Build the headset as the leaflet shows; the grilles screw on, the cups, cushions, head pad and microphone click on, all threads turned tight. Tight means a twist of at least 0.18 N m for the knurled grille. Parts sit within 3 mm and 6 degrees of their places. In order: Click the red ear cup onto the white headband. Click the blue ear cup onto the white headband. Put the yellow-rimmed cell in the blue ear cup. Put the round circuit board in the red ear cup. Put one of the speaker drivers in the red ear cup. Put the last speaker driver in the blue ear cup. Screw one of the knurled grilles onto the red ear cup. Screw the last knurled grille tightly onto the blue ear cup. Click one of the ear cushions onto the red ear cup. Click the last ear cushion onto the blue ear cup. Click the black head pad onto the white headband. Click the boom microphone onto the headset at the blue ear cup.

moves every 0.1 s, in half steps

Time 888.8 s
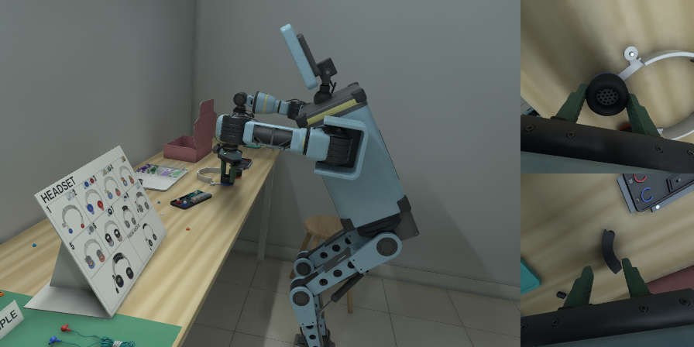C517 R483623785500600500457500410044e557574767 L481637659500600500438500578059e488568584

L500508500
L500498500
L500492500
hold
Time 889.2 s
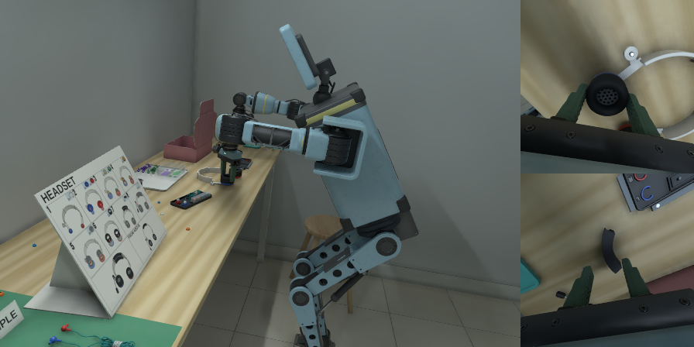C517 R483624786500600500457500410044e557574767 L481637659500600500438501578059e488568584

L502494501
hold
L500498500502500501500
hold
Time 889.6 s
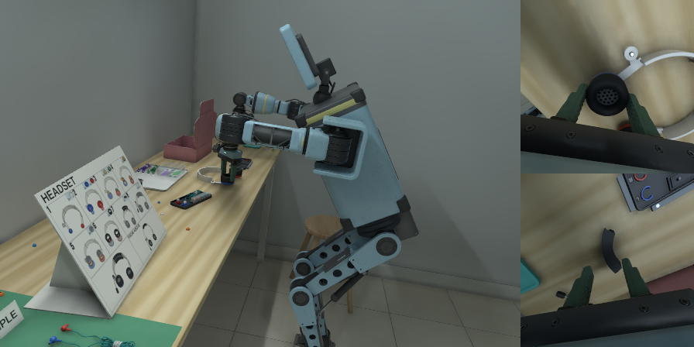C517 R483624786500600500457500410044e557574767 L481636659500600500438500578059e488567584

R500500500
L499504502
L499508502
L500506500
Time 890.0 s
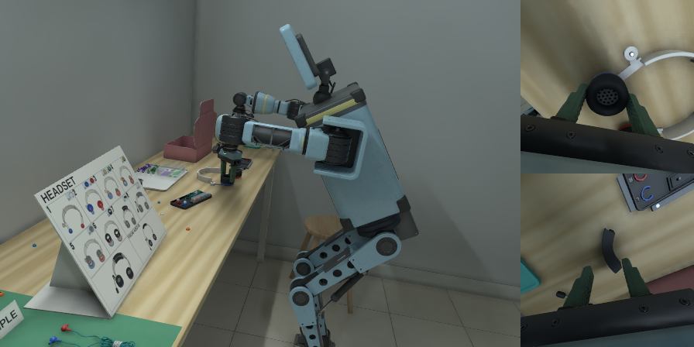C517 R483624786500600500457500410044e557574767 L481637659500600500438500578059e488568584

hold
hold
L500502500500500500511
hold
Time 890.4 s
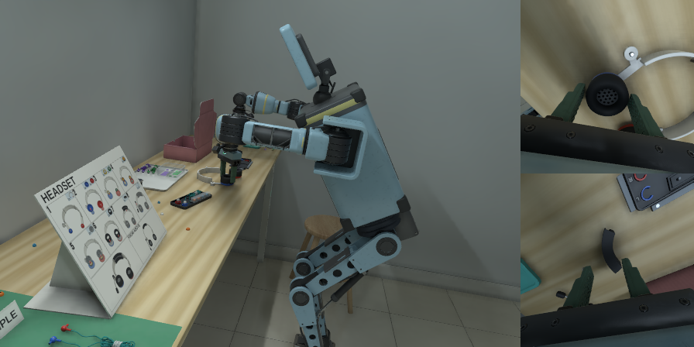C517 R483624786500600500457500410044e557574767 L481637659500600500438500578070e488568583

hold
hold
L500492500
R497500501 L500478500
R496500500 L500462500
